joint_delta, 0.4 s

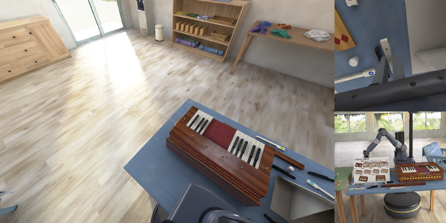R joints 68 55 75 -2 45 20, 255 -499 83, 0 -8 -100, 100 7 0, 12. Torso joints 495. Base. Camera 1 198 775, 50 38 -78, 61 -79 0

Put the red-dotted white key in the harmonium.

R499393476500634408488 B500500500
